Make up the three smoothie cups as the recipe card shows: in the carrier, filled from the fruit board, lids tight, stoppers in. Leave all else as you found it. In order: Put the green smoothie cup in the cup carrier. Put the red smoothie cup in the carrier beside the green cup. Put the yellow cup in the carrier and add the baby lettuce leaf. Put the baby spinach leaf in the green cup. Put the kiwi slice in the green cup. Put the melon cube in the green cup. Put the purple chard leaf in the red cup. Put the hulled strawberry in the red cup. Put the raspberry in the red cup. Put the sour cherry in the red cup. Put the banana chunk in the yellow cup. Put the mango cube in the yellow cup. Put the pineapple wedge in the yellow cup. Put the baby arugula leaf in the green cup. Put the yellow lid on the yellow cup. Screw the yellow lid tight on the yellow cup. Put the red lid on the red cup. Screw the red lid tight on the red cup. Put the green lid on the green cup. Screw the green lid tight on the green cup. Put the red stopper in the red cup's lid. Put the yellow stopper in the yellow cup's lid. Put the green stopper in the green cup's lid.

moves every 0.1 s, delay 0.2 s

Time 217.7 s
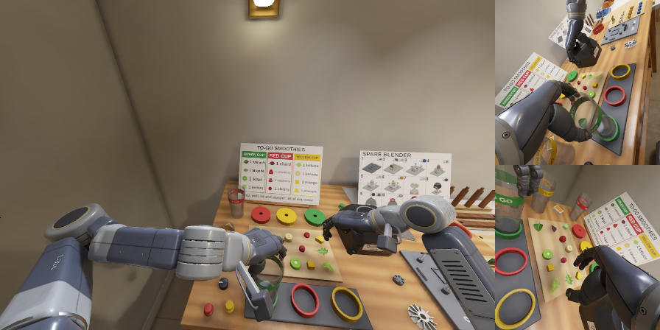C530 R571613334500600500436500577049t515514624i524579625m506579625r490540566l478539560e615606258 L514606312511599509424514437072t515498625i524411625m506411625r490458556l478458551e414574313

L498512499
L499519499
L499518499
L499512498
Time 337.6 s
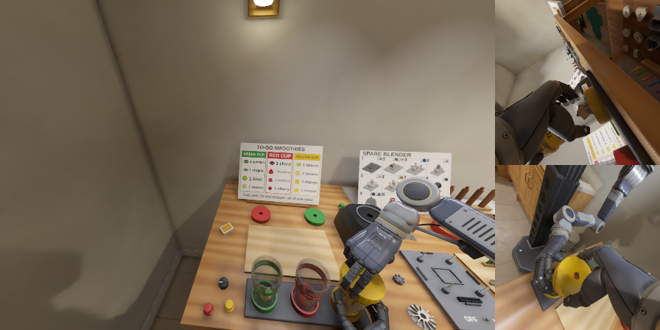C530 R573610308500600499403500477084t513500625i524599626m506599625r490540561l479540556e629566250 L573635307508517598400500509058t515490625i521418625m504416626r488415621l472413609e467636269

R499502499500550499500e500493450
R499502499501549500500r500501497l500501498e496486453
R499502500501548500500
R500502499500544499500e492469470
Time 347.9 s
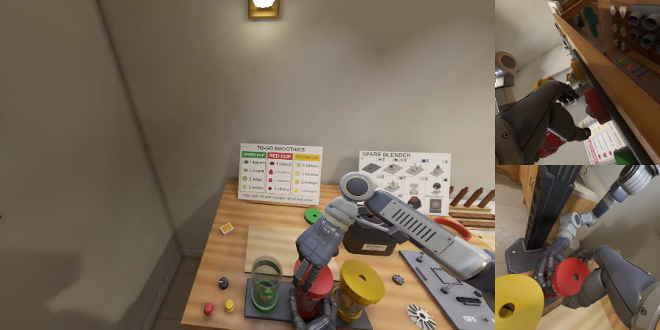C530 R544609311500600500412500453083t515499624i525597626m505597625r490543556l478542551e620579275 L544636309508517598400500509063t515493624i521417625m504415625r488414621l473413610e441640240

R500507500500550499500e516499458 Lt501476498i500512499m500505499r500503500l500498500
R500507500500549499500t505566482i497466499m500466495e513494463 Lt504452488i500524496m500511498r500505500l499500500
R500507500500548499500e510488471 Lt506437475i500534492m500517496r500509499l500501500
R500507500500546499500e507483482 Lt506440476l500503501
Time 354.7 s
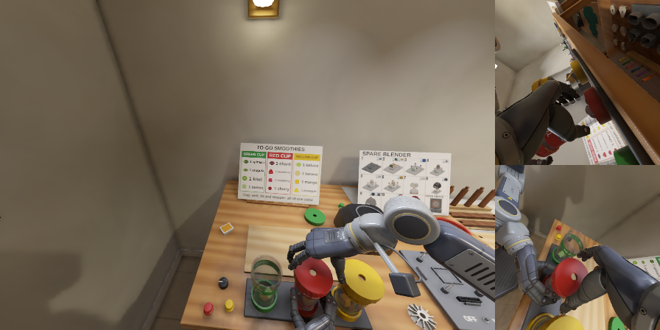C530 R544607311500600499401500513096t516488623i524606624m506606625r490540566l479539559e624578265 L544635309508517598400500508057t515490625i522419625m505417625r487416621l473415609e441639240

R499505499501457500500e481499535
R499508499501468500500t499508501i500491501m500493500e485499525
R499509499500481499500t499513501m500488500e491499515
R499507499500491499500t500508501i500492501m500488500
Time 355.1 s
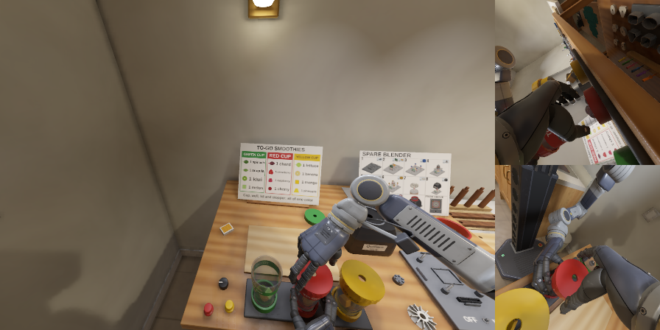C530 R544609310500600500416500446096t516488623i524605624m506606625r490540566l479539559e616579279 L544636309508517598400500508057t515490625i522419625m505417625r487416621l473415609e441639240

R499503499500497500500t500500501i500499500m501500500
Rt499519505i500490501m500492500r500500499
Rt500545502i499477501m500480499r500500497l500501498
R499502499500508500500t502568491i498466500m500467496l501500497
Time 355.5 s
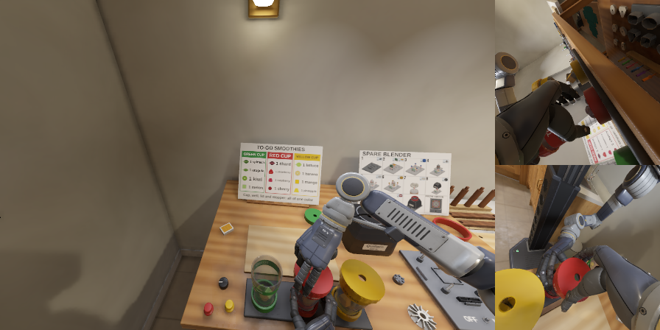C530 R544611311500600500424500435090t516493625i524597625m506599625r490540566l479539559e615579281 L544635309508517598400499508057t515490625i522419625m505417625r487416621l473415609e441639240

R499502499500526500500t502567489i498465499m500467495r500500497l501501497
R499502499501542499500t503565487i497464498m500465494r500500497l501501497e520505464
R499502499501548499500r500500497
R500502500500549500500t505564487r500500497l500500498e518502458
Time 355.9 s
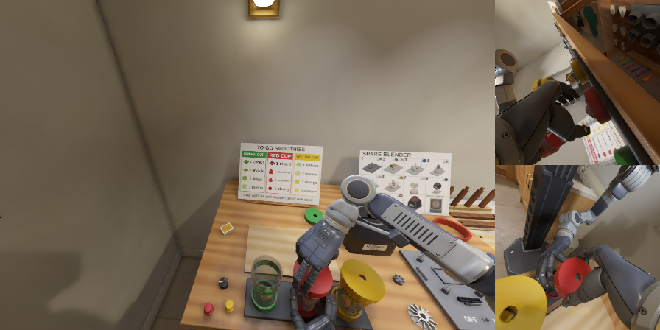C530 R544611310500600499410500457084t514498626i525596626m507599625r490540562l479539556e620580273 L544635309508517598400500508057t515490625i522419625m505417625r487416621l473415609e441639240

R500502501500550500500r500500497l500500498
R500502501501550499500
R501502500501548499500t506563487i496463497m499464494r500501498l500501498e509483473
R501502500500547499500
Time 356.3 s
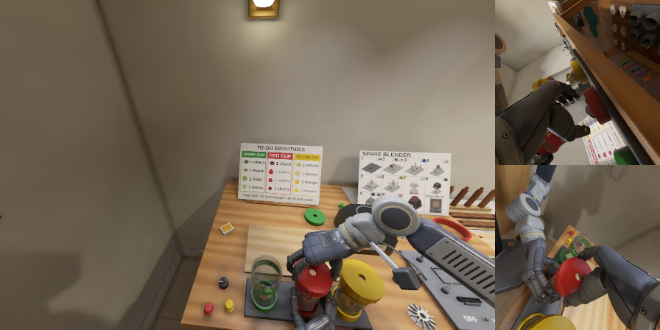C530 R543611311499600499404500528084t514499625i525596625m507599625r490540559l479540553e626580257 L544635310508517598400500509057t515490625i522419625m505417625r487416621l473415609e441639240

R501502499500546499500e500499500
R501502499500544498500r499501499l500501499e496509517
R502502500500542498500
R503502500500538499500t511563488m497463495r499501499
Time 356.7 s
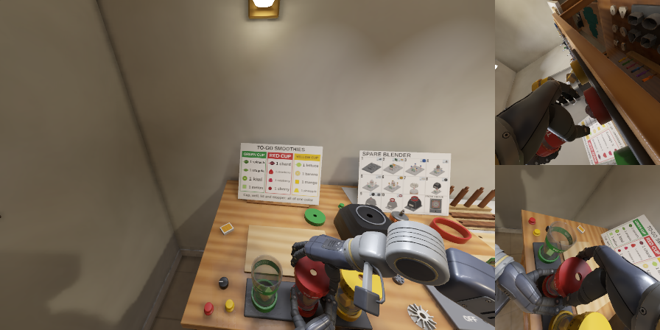C530 R543611311499600500449500586083t510499625i527596625m508599625r490541557l479541552e627578256 L544635309509517598400499509057t515490625i522419625m505417625r487415621l473415609e441639241

R503502499500532499500t516562488m496462494r500501499
R503502499499526499500t520562488
R503502500499517499500t522562488i492464497r500501499 Lt509438472m499519495r501510500l500504501
Rt524563488
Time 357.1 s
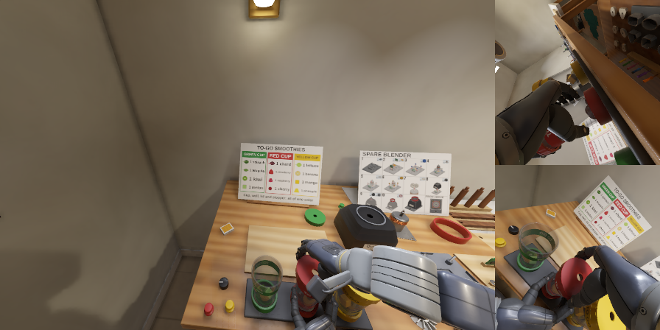C530 R543611311499600501486499599082t504500624i528595625m510600625r490542556l478542551e623574269 L544635309511517598401499511057t513491625i522420625m505417625r488415621l473414609e441639240

Rt526563488
hold
Rt526563487i492464497m494461494 Lt507449483i498526494m500514497r500507500l499502501
Lt502482498i499509499m500505499r500502500l500501500
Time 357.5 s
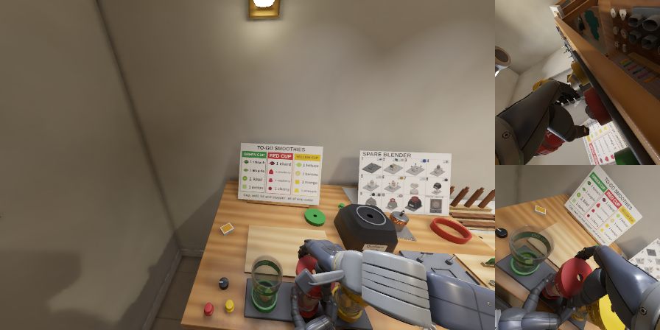C530 R543611311499600501492499600082t505500624i528595625m510599625r490543556l478542551e622574271 L544635309512517598401499512057t513491625i523420625m505417625r488415621l474414609e440639239

L498499499t500501500i500499500m500499500r500499500l500499500
L498498500t500502499i501498500m500498500r500498500l500498500
Rt512564486i496463497m500466494 Lt499503499i501496500m500497500r500496500l500496500
R500501498t499563487m502469495 Lt499503499i500497500m500496500r500495500l500497499
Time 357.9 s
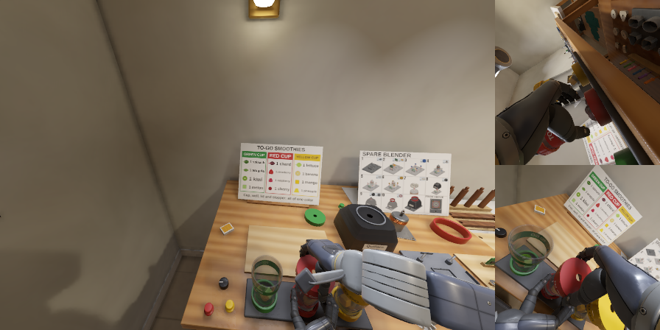C530 R544611311499600501494499600082t530499625i521596625m502595625r490543556l478542551e622574271 L544635309510517598401500511062t514494624i523418625m505416625r488414622l474413609e440639240

Rt493562488m503470495 L498499497t501511499i499488500m500488500r500489500l499491496
Rt488562489i501463498m504470496 L497499485t501514499i499481500m499481500r500484500l499488495
Rt495548495i501472500m503477498 L496499472t502511500i499484500m499484500r499488500l499487495
Rt497516501i501490501m502492500 L492500461t501504501i499494500m499493500r499492500
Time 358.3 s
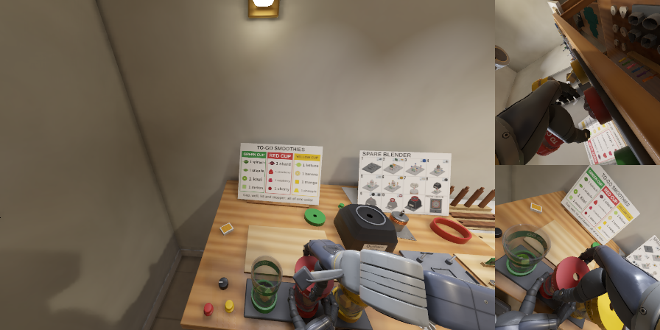C530 R544611311500600501496499600080t535500625i519596625m501594625r490543556l478542551e622573272 L543635307508518598400500509084t514503623i522405625m505404625r488402622l474407608e440639239

R499498498499501500500t503500500i499501500m499500500 L485500457t501499501i499502500m500502500r499499500l499495497
R498488498499502500500t502498500i499502500m499501500 L469500471m500505500r500503500l499499500
R499476502500503500500t502497500i499503500m499503500e498484508 L454499490r500505500l499502501
R505473515500506500500t501497500i499504500m500504500e500481504 L447500501t500499500
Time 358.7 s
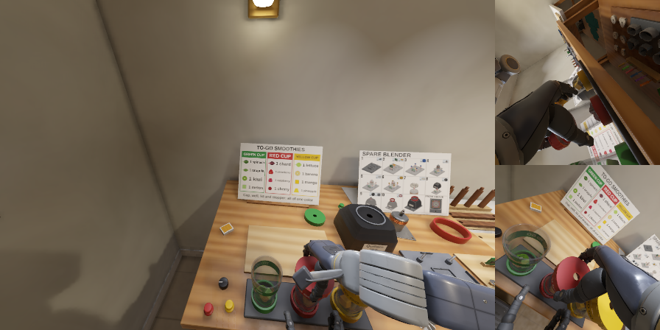C530 R544610311500600500497500600084t536498624i519598625m500596625r490543556l478542551e621572274 L538635292509518598400500509093t515507624i521400625m504398625r487396622l473398603e430635230

R512477529500509500500t490493499i502508499m503510500r500498504l500499501 L449500506t500498500i500501500r500503500l500499500
R517490540500509500500t485493499i504506499m504508500r500499504l501498505 L463500515m500501500l500502501
R520503545500508500500t484494500m505506500r500498507l500499504 L479501524t500499500l500501501
R522509546500508500500t488497499i503500500l500499503e499504502 L493501529
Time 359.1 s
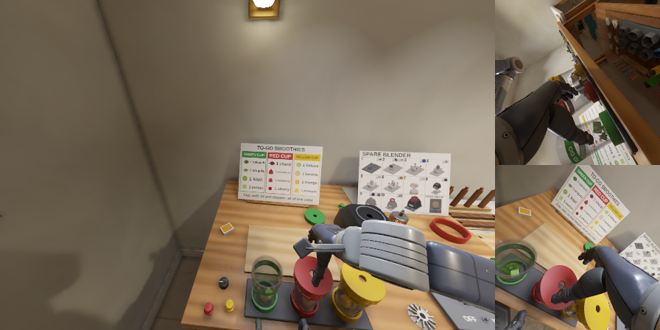C530 R548600320500600500508500600096t532493624i519605624m501603626r490542558l478541552e621567276 L517635294509518598400500509089t515505624i521401625m504401625r488401622l472399604e414623217

R521509545501508500500t492498500r500500503l500500502e497503505 L500500530
R521509545501508500500m501500500r500500502e495504508 L502500529
R520509545501507500500i501500500r500500502l500500502e495505509 L501499524
R520508545501507500500t499500500r500500502e492504512 L500499514
